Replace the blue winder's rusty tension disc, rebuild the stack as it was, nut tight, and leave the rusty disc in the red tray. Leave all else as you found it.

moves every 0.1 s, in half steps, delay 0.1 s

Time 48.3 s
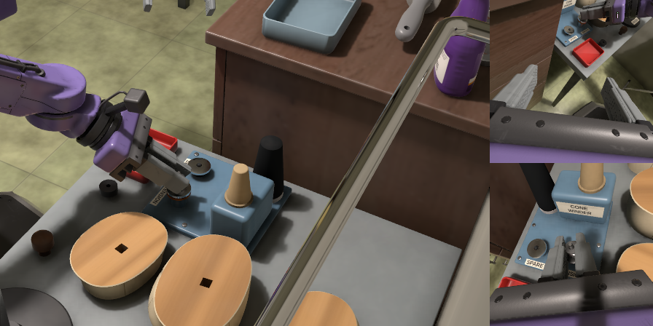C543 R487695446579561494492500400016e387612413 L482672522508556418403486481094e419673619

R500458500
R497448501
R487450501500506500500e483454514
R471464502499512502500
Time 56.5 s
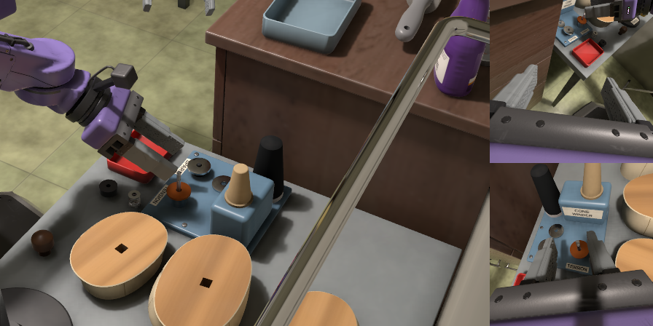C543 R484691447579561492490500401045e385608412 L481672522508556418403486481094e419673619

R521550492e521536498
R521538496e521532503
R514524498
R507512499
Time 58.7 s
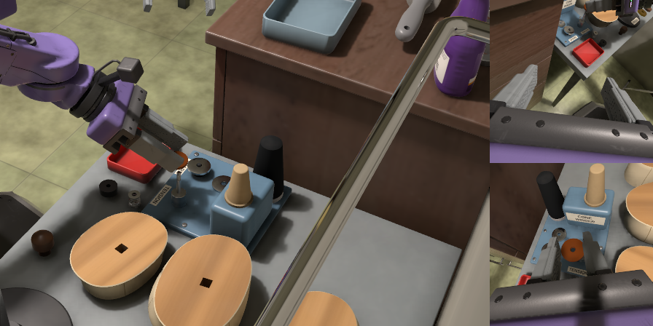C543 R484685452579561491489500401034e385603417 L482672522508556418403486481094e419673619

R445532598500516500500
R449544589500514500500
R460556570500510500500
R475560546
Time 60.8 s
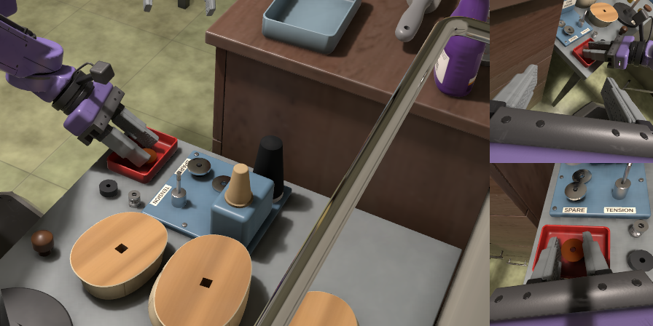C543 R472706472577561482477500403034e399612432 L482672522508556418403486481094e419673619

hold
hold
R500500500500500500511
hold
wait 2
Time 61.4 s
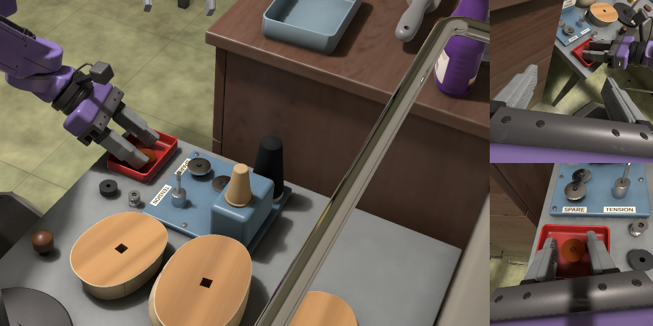C543 R472706472577561482477500403045e399612432 L482672522508556418403486481094e419673619

R500494500
R500484500
R503464497500498500500
R511442494500496500500
R535436485500488500500
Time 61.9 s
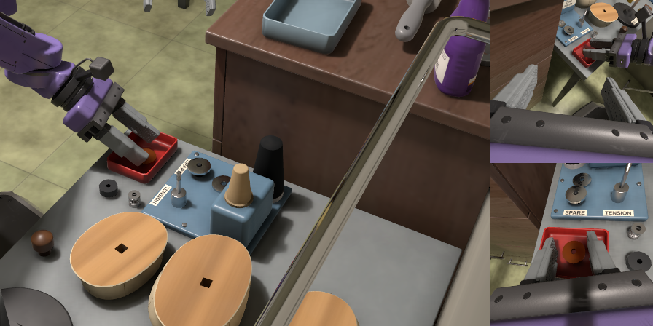C543 R473701472577561482478500402045e397609431 L482672522508556418403486481094e419673619

R565446472501480498500e474486464
R593466458499470497500e483510460
R607482451500466496500e491526461
R596500457500468496500e501540468
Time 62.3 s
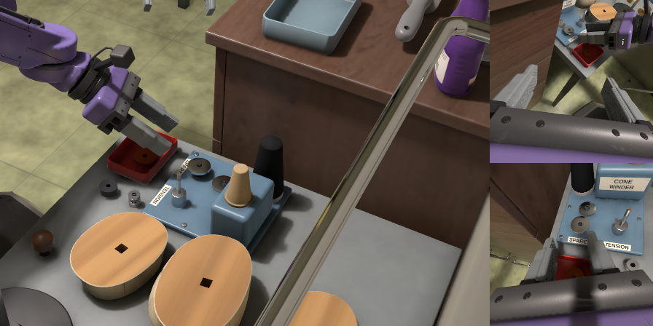C543 R485694466579560493491500400045e394609425 L482672522508556418403486481094e419673619

R566524470499478497500e510548478
R535540485e513546486
R513542495500494500500e512540492
R504530500
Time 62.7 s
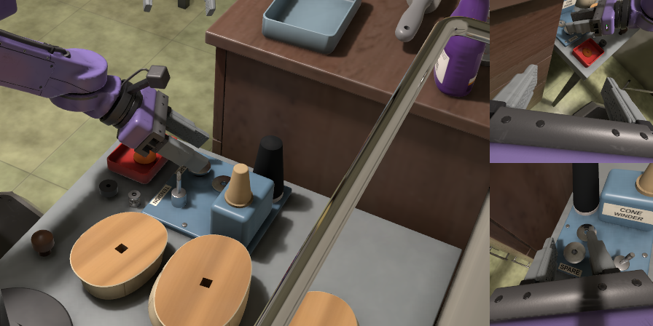C543 R494699463580560500501500400045e396616422 L482672522508556418403486481094e419673619

R500516500
hold
hold
hold
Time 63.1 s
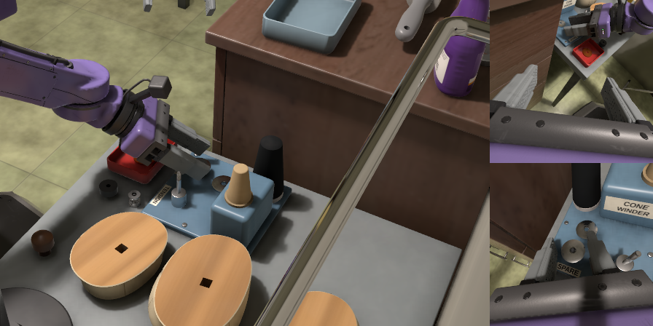C543 R494701463580560501502500400045e396618422 L482672522508556418403486481094e419673619

R500500500500500500460
R500500500500500500460
R500500500500500500465
hold
R500498500
R500492500
R500480500
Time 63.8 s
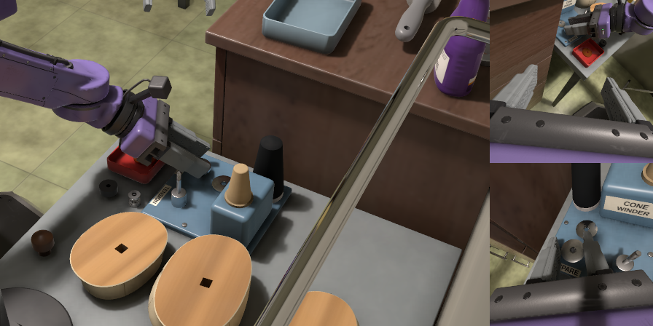C543 R494701463580560501502500400034e396617422 L482672522508556418403486481094e419673619

R500462500
R498442499
R496422489500502500500
R489414475500504500500
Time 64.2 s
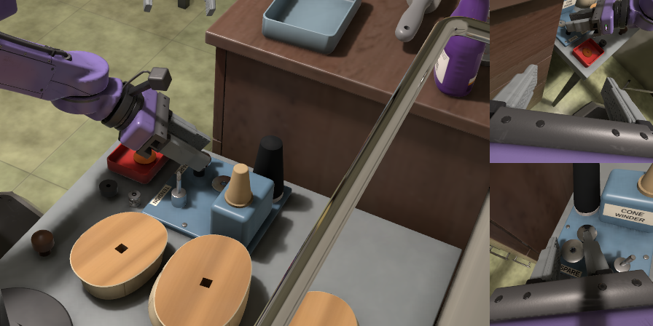C543 R494694463580559501502500400034e394612422 L482672522508556418403486481094e419673619

R479428449500508500500
R469452427500512500500e450456474
R464484418500514500500e456478465
R467506426500512500500e467494466
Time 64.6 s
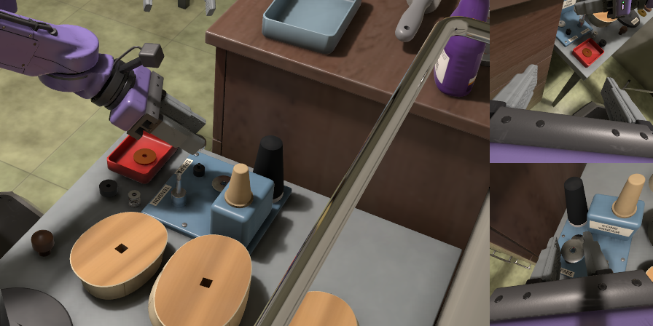C543 R491683455580559498497500400034e386604418 L482672523508556418403486481094e419673619

R478520451500508500500e484508473
R490524474
hold
R499510497
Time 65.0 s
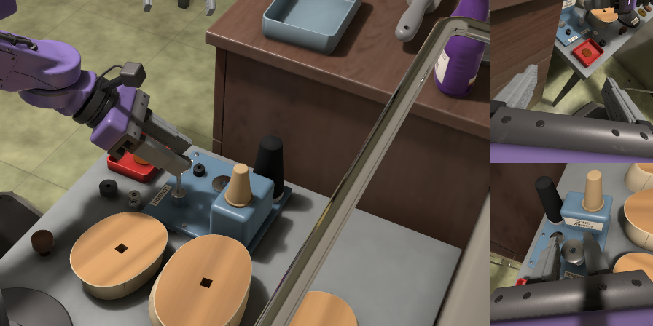C543 R487686446580559494493500400034e384605415 L482672522508556418403486481094e419673619

hold
hold
hold
R500502500
R500504500
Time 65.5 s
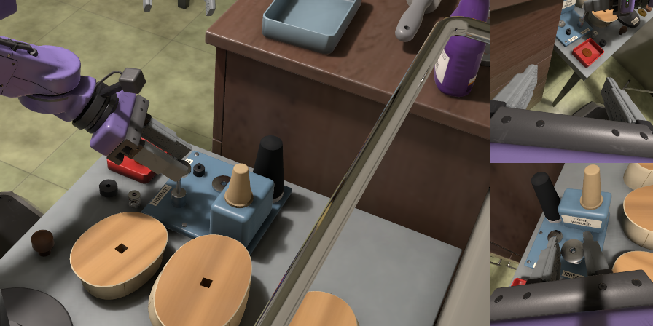C543 R487687446580559494493500400034e384605414 L482672522508556418403486481094e419673619

R500508500
R500512500
R500518500
R500522500
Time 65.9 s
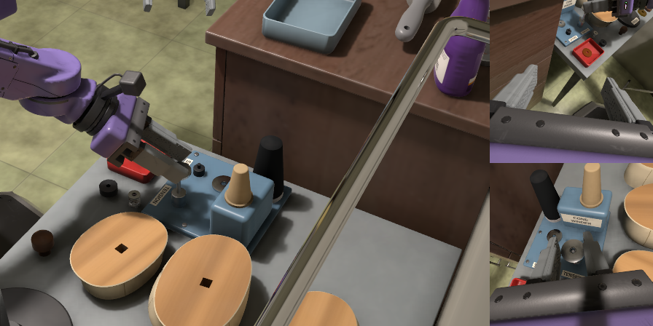C543 R487689446580559494493500400034e385607414 L482672522508556418403486481094e419673619

R500524500
R500522500
hold
hold
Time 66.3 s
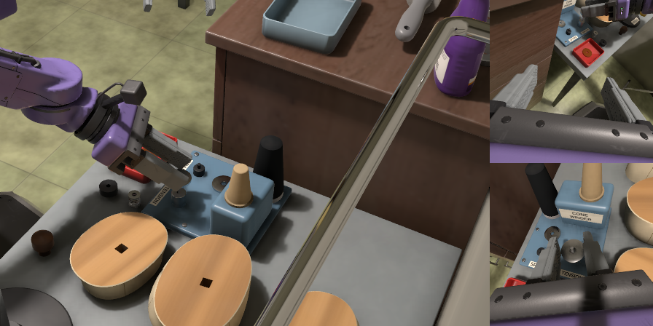C543 R487692446580560494493500400034e386610413 L482672522508556418403486481094e419673619

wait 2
R498506499
R498512499
R498522499
R500526500
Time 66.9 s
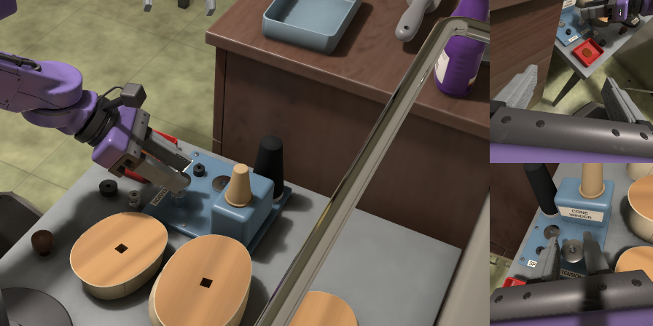C543 R487694446580559494493500400034e387611413 L482672522508556418403486481094e419673619

R500526500
R500520500
R500514500
hold
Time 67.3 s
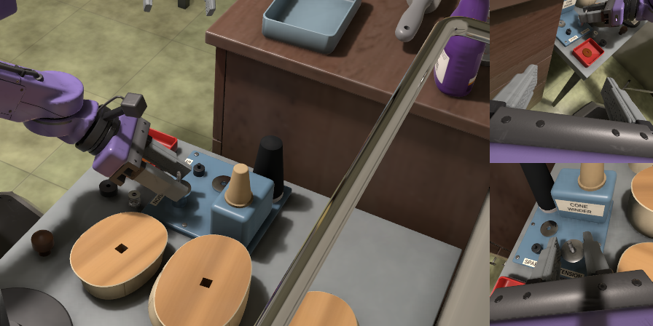C543 R487698446580559494493500400034e388614412 L482672522508556418403486481094e419673619

hold
hold
R499500502500500500511
hold
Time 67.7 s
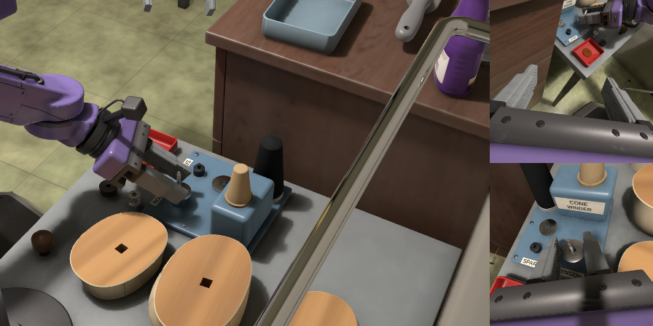C543 R487698446580559494493500400037e388614412 L482672522508556418403486481094e419673619

hold
hold
R498498499
R494490499
R487480499
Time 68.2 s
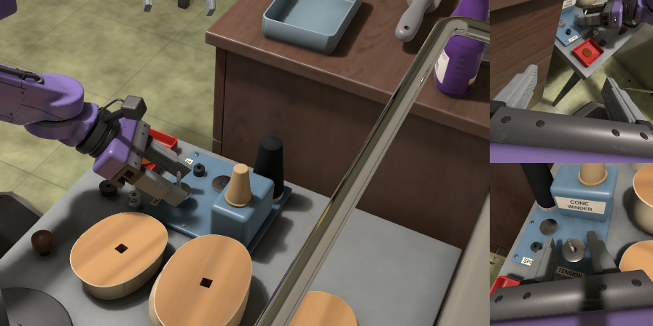C543 R487698446580559494493500400045e388614412 L482672522508556418403486481094e419673619

R478462501
R472448505500502500500
R486442518500510500500e490448526
R510448531500520500500e518454554
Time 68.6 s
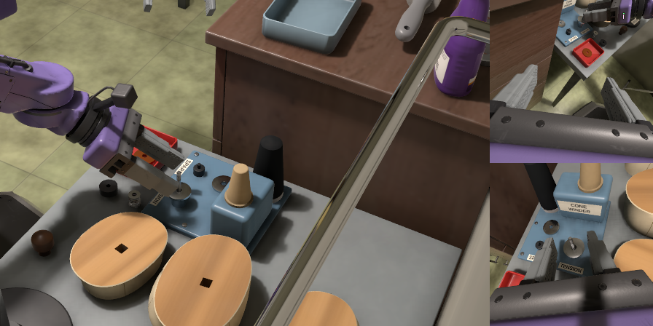C543 R483691447580559493491500400045e384608412 L482672522508556418403486481094e419673619

R547466547498530499500
R574486555498536499500
R584514548499534497500
R579538533501526498500
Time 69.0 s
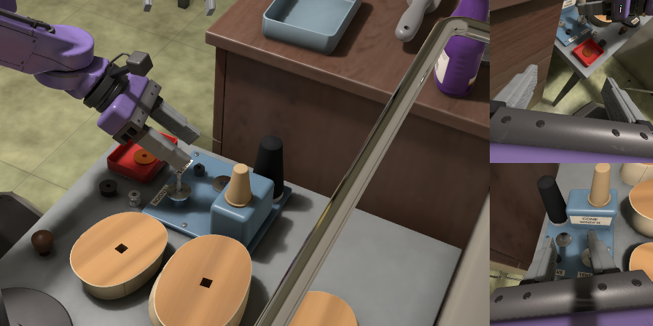C543 R495688456578559477472500404045e394606427 L482672523508556418403486481094e419673619

R564558513501516498500
R551564499
R535558491
R524544491
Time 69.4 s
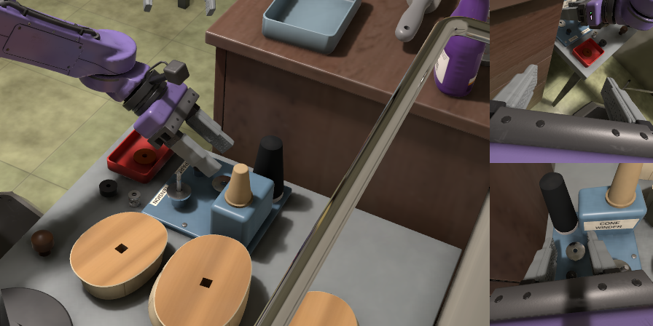C543 R502696456576559473467500406045e402617433 L482672522508556418403486481094e419673619

R511526494
hold
hold
hold
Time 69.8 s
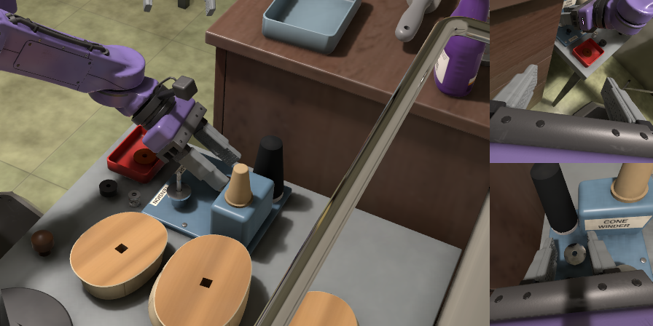C543 R504700456577558473467500406045e403620434 L482672522508556418403486481094e419673619

R501508498
R501516498
R500522500
R498522499
R497516501
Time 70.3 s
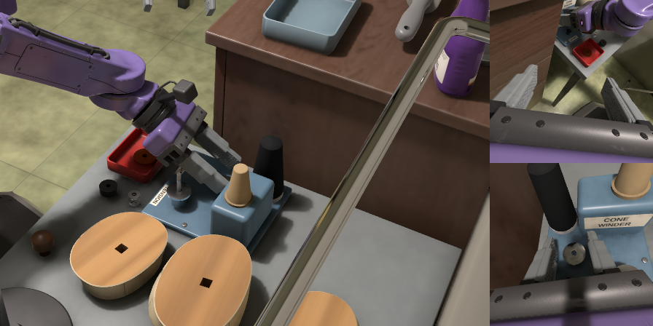C543 R504702456577558473467500406045e404622434 L482672522508556418403486481094e419673619

hold
hold
R500500500
hold
hold
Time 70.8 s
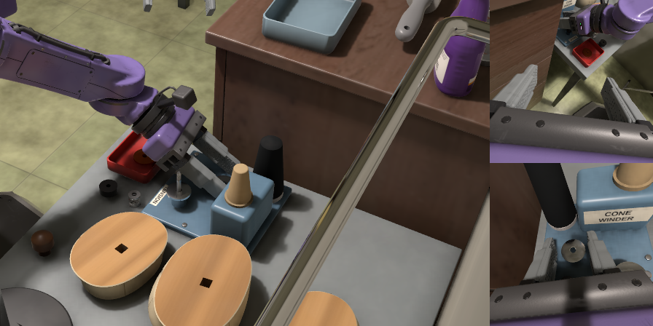C543 R504704456577558473467500406045e404622434 L482672522508556418403486481094e419673619

R500500500500500500460
R500500500500500500460
R500500500500500500466
hold
R500494500
R500486500
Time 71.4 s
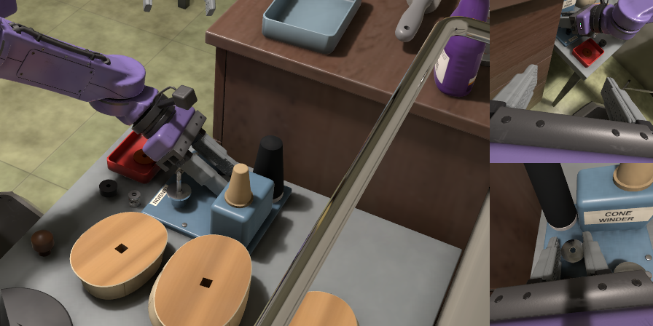C543 R504704456577558473467500406033e404622434 L482672522508556418403486481094e419673619

R500466500
R498442499
R495418496500498500500
R486400492500494500500
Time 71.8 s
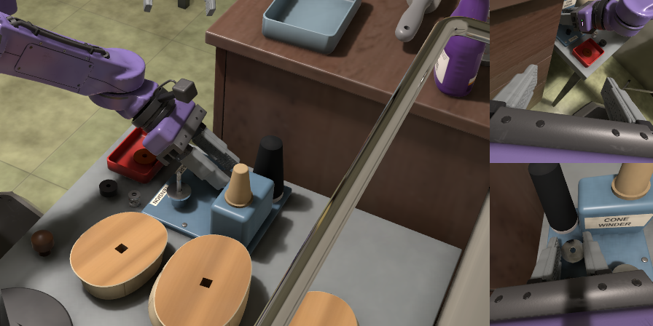C543 R504698456577558473467500406033e402618433 L482672522508556418403486481094e419673619

R469406482500486500500
R441430465500474500500
R423464457500466500500
R416492452500464500500
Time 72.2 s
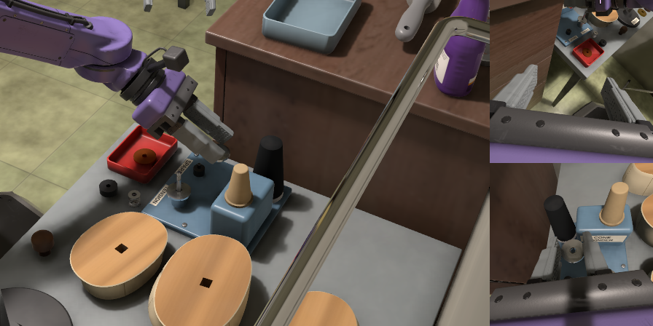C543 R498684452579558480476500403033e392607423 L482672523508556418403486481094e419673619

R431512463500470500500
R455526478
R479528493500490500500
hold
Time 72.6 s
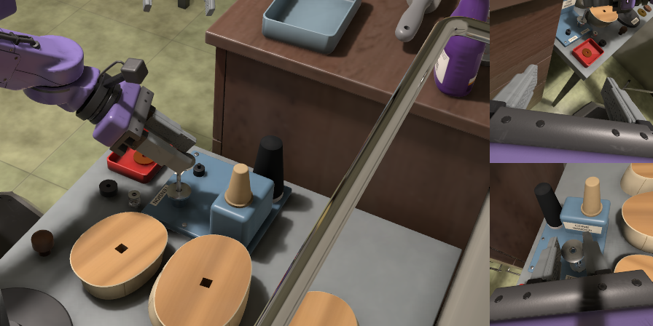C543 R487686446581558493491500400033e384608412 L482672522508556418403486481094e419673619

hold
hold
hold
hold
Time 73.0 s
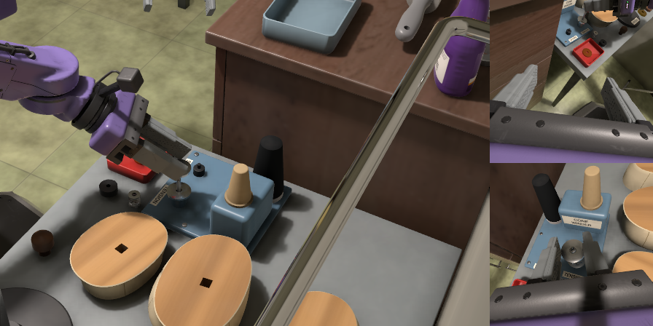C543 R487687446581558493492500400033e384609412 L482672522508556418403486481094e419673619

R501502498
R501504498
R501510498
R500514500
R500518500
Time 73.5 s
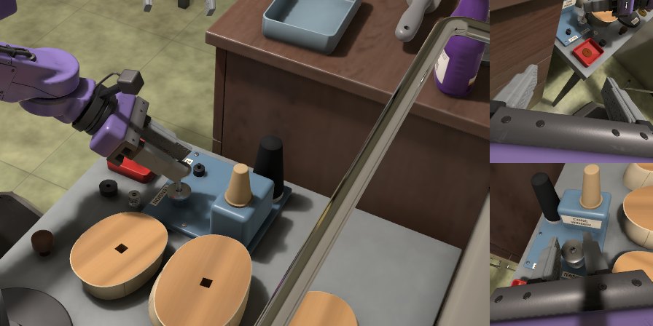C543 R487688446581558493492500400033e384610411 L482672522508556418403486481094e419673619

R500522500
R500522500
R498522499
hold
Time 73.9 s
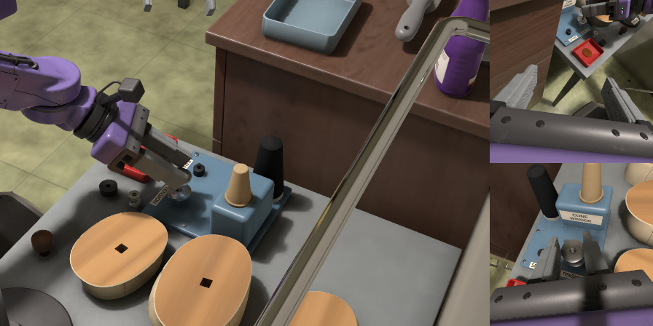C543 R487692446581558493492500400033e385612411 L482672522508556418403486481094e419673619

hold
R500502500
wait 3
R500508500
R499516502
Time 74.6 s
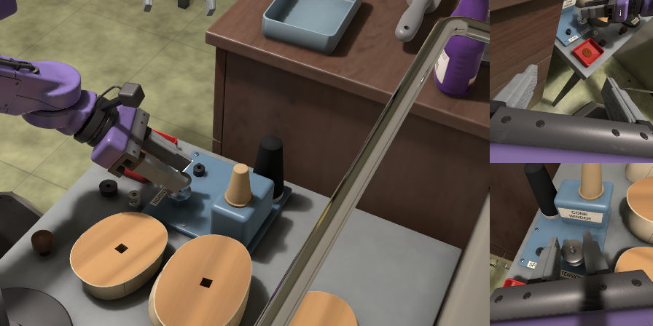C543 R487693446581558493492500400033e386613411 L482672522508556418403486481094e419673619

R500524500
R500524500
R498518499
hold
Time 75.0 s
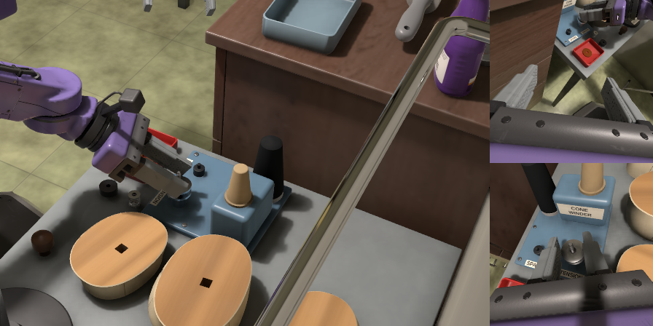C543 R487696446581558493492500400033e387616410 L482672522508556418403486481094e419673619

hold
R500500500
hold
hold
R500500500500500500511
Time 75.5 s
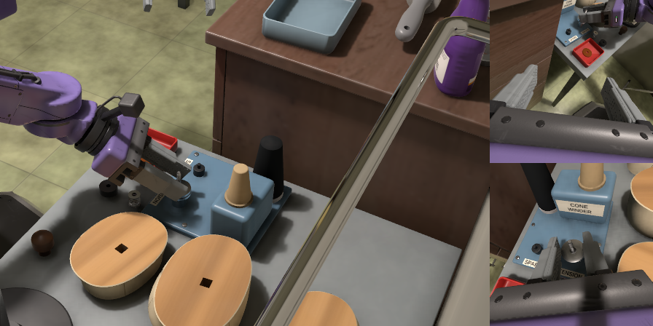C543 R487697446581558493492500400033e387616410 L482672522508556418403486481094e419673619

hold
hold
hold
R498496499
R494490499
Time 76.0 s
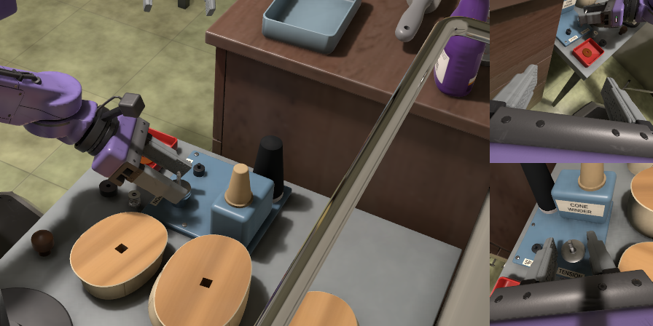C543 R487697446581558493492500400044e387616410 L482672522508556418403486481094e419673619

R485476500
R472462503
R459456504501504503500
R447462505501512503500e473450506
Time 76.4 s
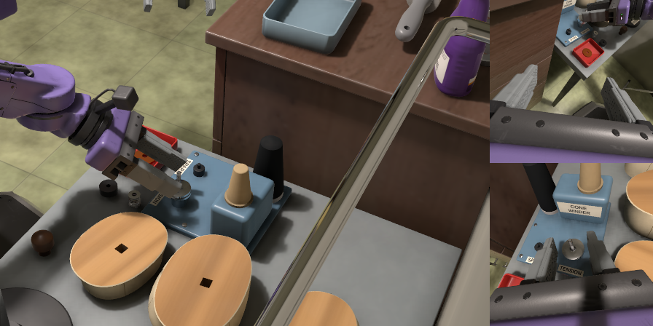C543 R484692447581558493492500400044e384612409 L482672522508556418403486481094e419673619

R442482503500522504500
R443510505500532504500
R450536504501534507500
R459556504502532505500
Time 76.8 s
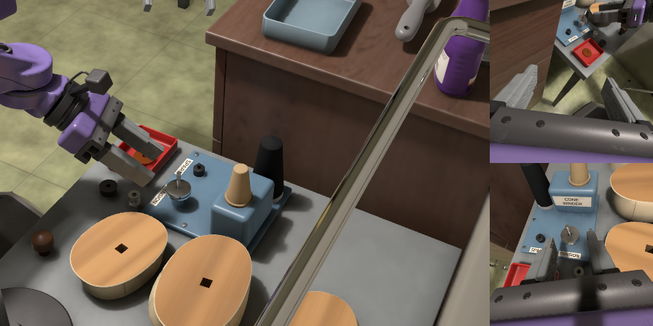C543 R475691447578560482477500403044e383607412 L482672523508556418403486481094e419673619

R471558502500524504500
R482550501
R493532501
hold
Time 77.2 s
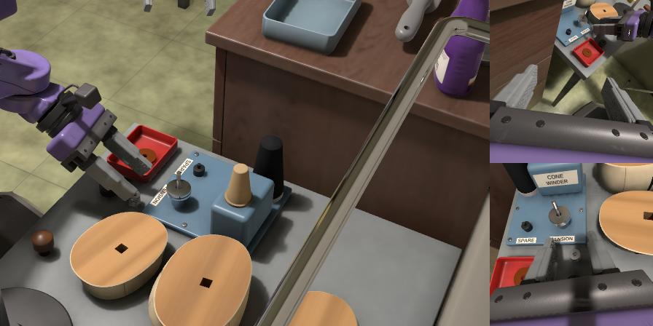C543 R471700447575561474467500406044e388611414 L482672522508556418403486481094e419673619

hold
hold
hold
R500506500500500500496
R501514498
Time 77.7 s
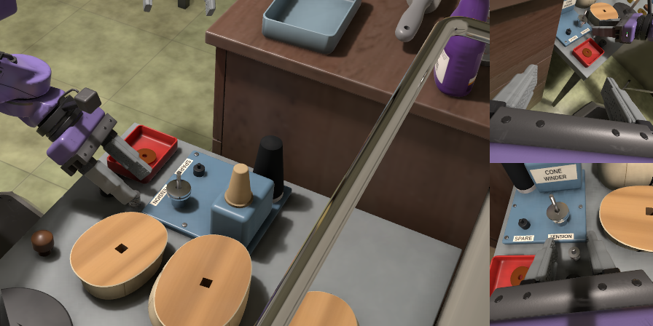C543 R471701447574561474467500406040e388611415 L482672522508556418403486481094e419673619

R501524498
R498528499
R500528500
R500522500
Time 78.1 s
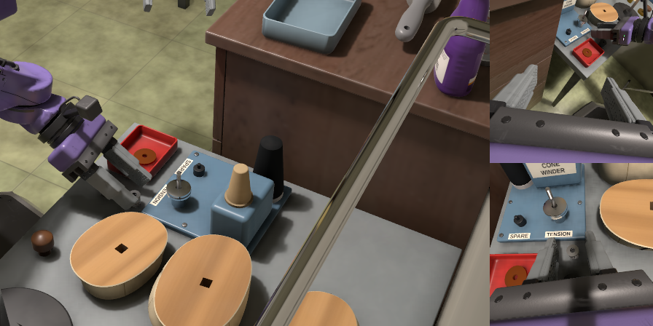C543 R471705447574561474467500406040e390614415 L482672522508556418403486481094e419673619

R500514500
hold
hold
hold
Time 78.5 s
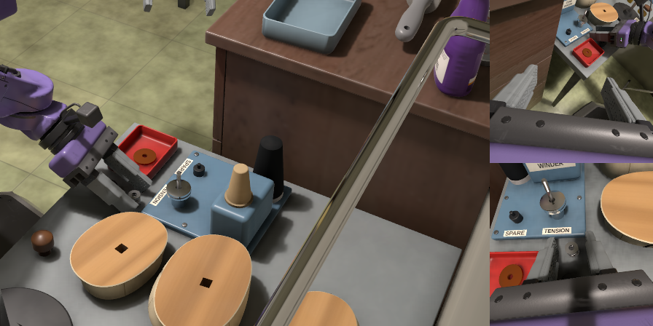C543 R471706447575561474467500406040e390615415 L482672522508556418403486481094e419673619

hold
R500500500502500501460
hold
hold
hold
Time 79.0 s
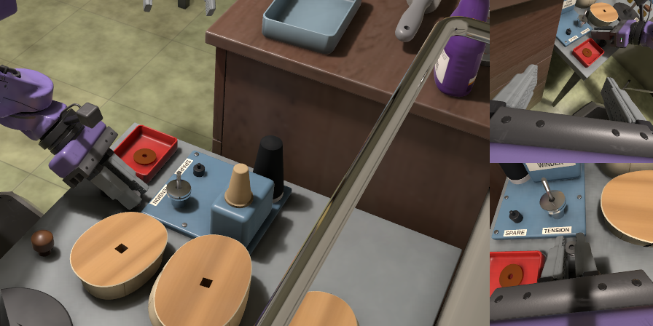C543 R471706447574562474467500406016e390615414 L482672522508556418403486481094e419673619

R500494500
R500484500
R500464500
R500440500e479456504
R503414499
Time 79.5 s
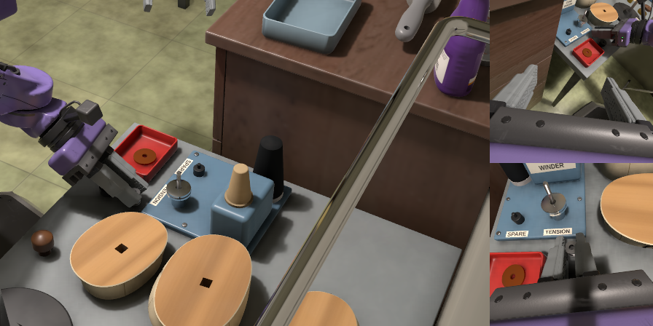C543 R471703447574562474467500406016e388612414 L482672522508556418403486481094e419673619

R504394500498498499500
R523396497500490500500
R553416495500476500500
R579450494500466500500
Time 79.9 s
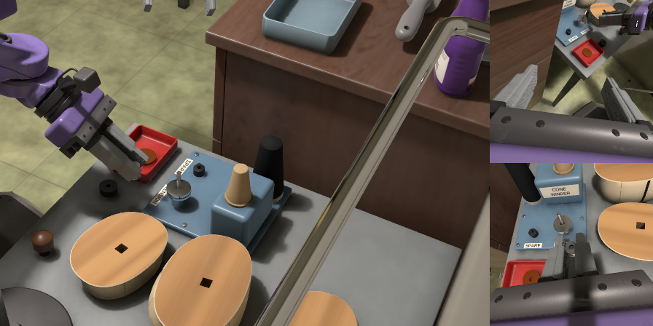C543 R474686447575562478471500404016e382603413 L482672523508556418403486481094e419673619

R591482492500462500500
R577506495501466498500
R549520498501478498500
R522522499501488498500
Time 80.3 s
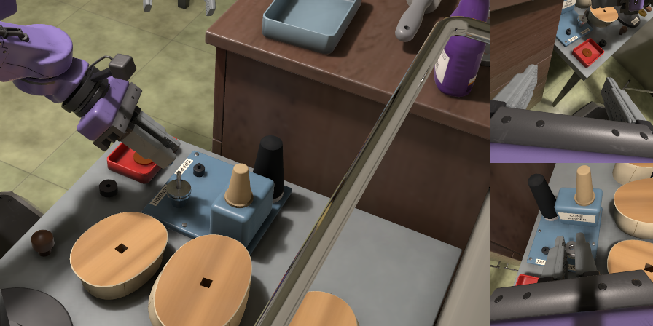C543 R486684446578562491489500401016e383608411 L482672522508556418403486481094e419673619

hold
R500510500
hold
hold
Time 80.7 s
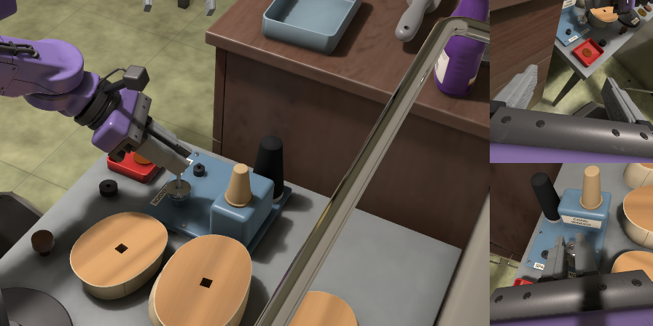C543 R488686446579561494492500400016e384610411 L482672522508556418403486481094e419673619

hold
hold
R500504500
R500508500
R500514500
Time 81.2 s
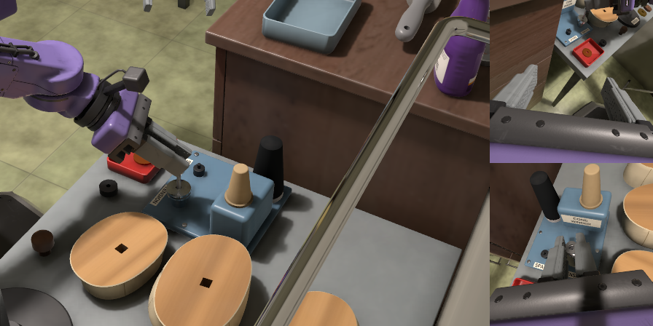C543 R487687446579562494492500400016e384610411 L482672522508556418403486481094e419673619

R500520500
R500522500
R498524499
R500520500
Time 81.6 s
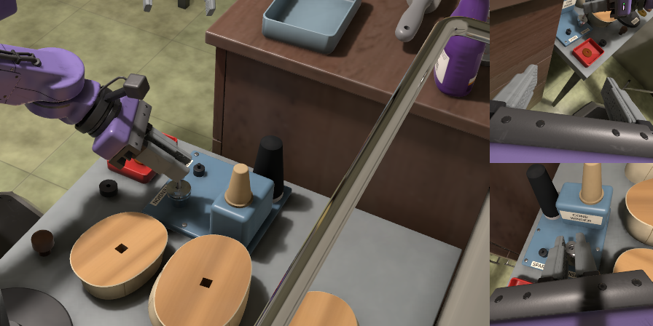C543 R487691446579562494492500400016e385613410 L482672522508556418403486481094e419673619

R498514499
hold
R500502500
hold
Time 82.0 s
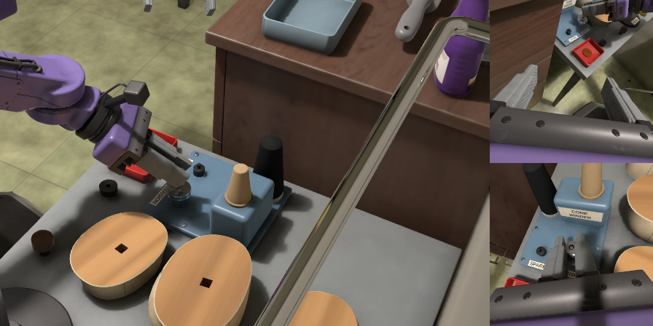C543 R487692446579562494492500400016e385614410 L482672522508556418403486481094e419673619

R500500500
hold
R500502500
R500508500
R500514500
R500518500
R500516500
